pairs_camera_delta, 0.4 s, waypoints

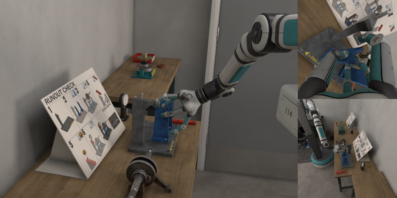R 57 59 1380, -86 43 27, 9 -38 92, 11, tips 0 -4 145, 52 -17 147, 7 17 144, -10 15 144, -71 -23 147. Base. Camera 657, 3 -94 -34

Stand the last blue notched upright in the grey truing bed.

position x=+0 y=+7 z=+2 rotation rx=+0.1 ry=+0.0 rz=+0.1 grip=-11 thumb thumb_x=+0 thumb_y=+17 thumb_z=-12 index index_x=+0 index_y=+0 index_z=+0 middle middle_x=-3 middle_y=-11 middle_z=-7 ring ring_x=+6 ring_y=-11 ring_z=-7 little little_x=+0 little_y=+0 little_z=+0 | base forward=+0 left=+0 turn_left=+0.0
